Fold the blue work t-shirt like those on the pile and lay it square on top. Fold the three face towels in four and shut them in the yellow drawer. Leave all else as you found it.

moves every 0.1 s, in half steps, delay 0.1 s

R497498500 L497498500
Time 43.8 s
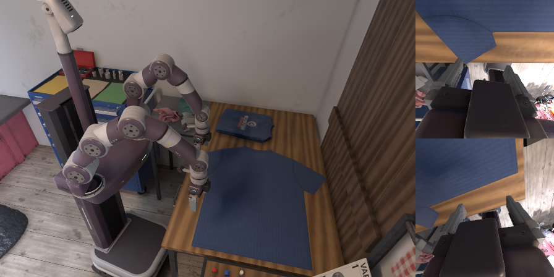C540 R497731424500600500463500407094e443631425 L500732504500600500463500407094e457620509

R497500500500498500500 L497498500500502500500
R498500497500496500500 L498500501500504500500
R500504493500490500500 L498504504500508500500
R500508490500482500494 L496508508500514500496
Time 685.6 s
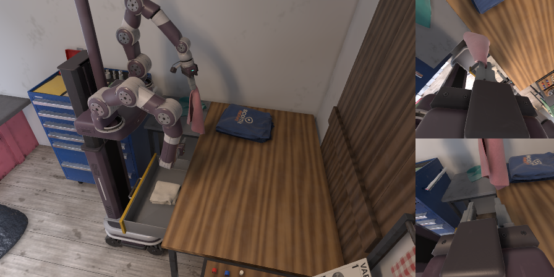C540 R471729523517524596598500482044e466647466 L487676566521598496548487413003e422575578

R524490527506488501500
R530488538507484500500
R531486546509480499500
R528486552509480499500
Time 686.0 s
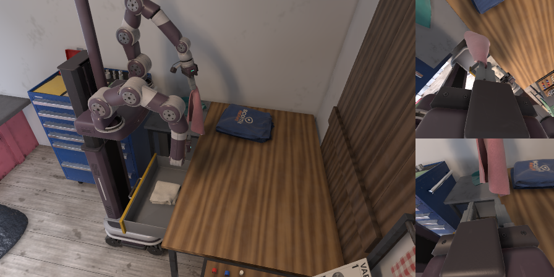C540 R477727530507519598600500493044e469648472 L487676566521598496548487413003e422575578

R520488555509482499500
R512492551507486500500
R507494540506490498500
R502496526504494499500
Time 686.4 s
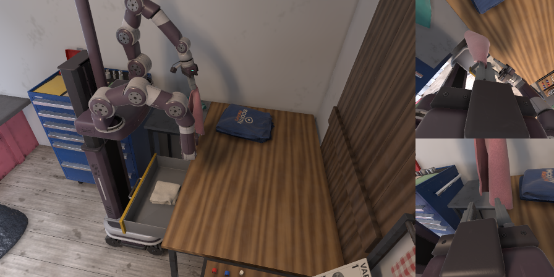C540 R482725542494514599600500506044e472650484 L487676566521598496548487413003e422575578

R499498516
R499498508
R498498501500500500500
hold
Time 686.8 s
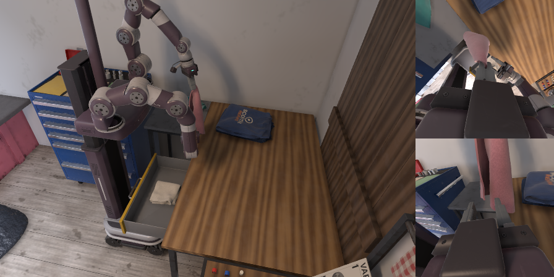C540 R482725545492512599600500508044e472651487 L487676566521598496548487413003e422575578

hold
hold
hold
hold
hold
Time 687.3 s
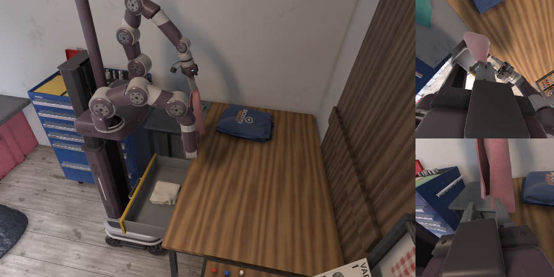C540 R482725545491512599600500509044e472651487 L487676566521598496548487413003e422575578

hold
hold
hold
hold
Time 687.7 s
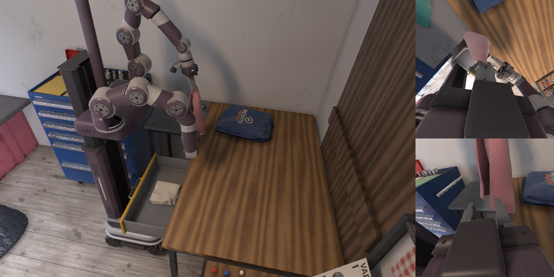C540 R482725545492512599600500509044e472651487 L487676566521598496548487413003e422575578

hold
hold
hold
hold
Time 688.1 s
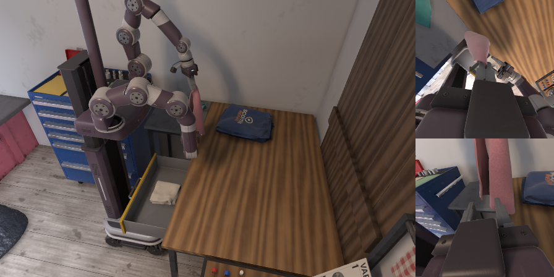C540 R482725545492512599600500509044e472651487 L487676566521598496548487413003e422575578

hold
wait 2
R497498502
R496498505500500500495
R493500510
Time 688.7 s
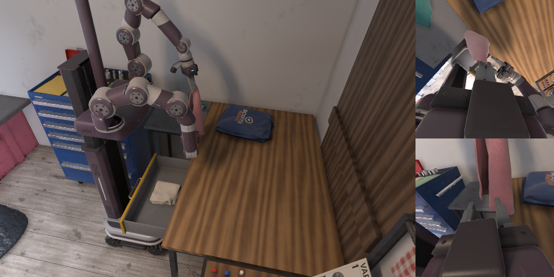C540 R482725545492512599600500509044e472651487 L487676566521598496548487413003e422575578

R488500514500500500493
R487500519
R488500524502500499495
R489500525
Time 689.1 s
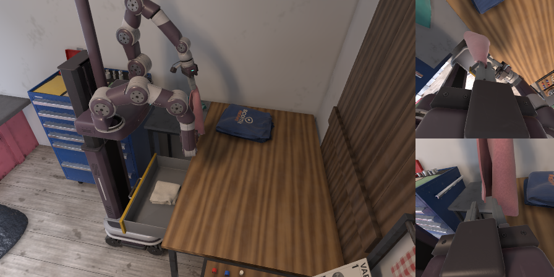C540 R480725549492512599600500509026e472651490 L487676566521598496548487413003e422575578

R490500527500500500497
R493500528
R493500528
R494500522
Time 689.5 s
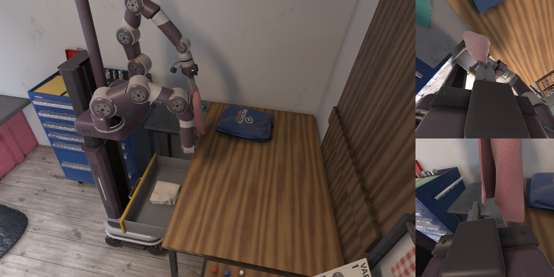C540 R478726555491512599600500509024e471652495 L487676566521598496548487413003e422575578

R497500517
R498500511
R498500507500500500497
R497498502500500500497
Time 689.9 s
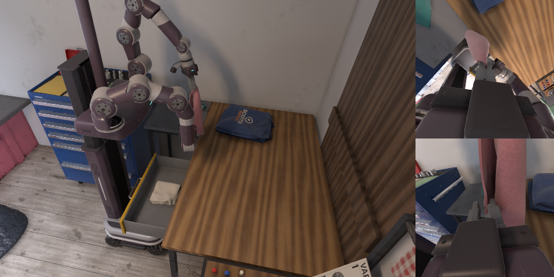C540 R478726559491512599600500509024e471652499 L487676566521598496548487413003e422575578

hold
hold
hold
hold
